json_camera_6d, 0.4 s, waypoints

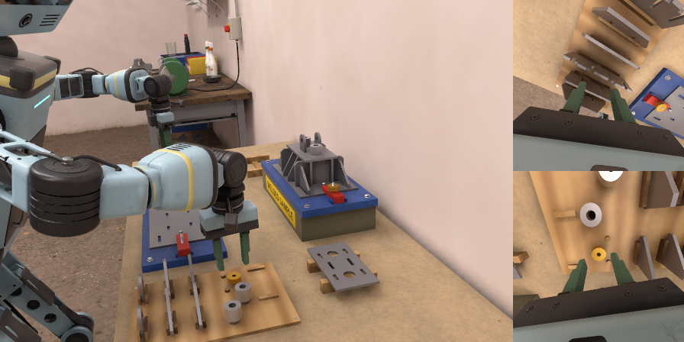R -50 189 928, 7 94 34, -93 19 -33, 44. L -313 -88 1535, 7 94 33, 48 25 -84, 46. Base. Camera 536, -7 -94 -33
{"right": {"position": [-0.050, 0.189, 0.928], "rotation": [0.370, 0.294, -0.881, -0.927, 0.185, -0.327], "gripper": 0.044}, "left": {"position": [-0.313, -0.088, 1.535], "rotation": [0.874, -0.216, 0.436, 0.482, 0.255, -0.839], "gripper": 0.046}, "base": [0.000, 0.000, 0.000]}

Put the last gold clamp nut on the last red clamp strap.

{"right": {"position": [-0.049, 0.197, 0.931], "rotation": [0.123, 0.329, -0.936, -0.990, 0.101, -0.094], "gripper": 0.044}, "left": {"position": [-0.313, -0.088, 1.536], "rotation": [0.874, -0.216, 0.436, 0.482, 0.255, -0.839], "gripper": 0.046}, "base": [0.000, 0.000, 0.000]}
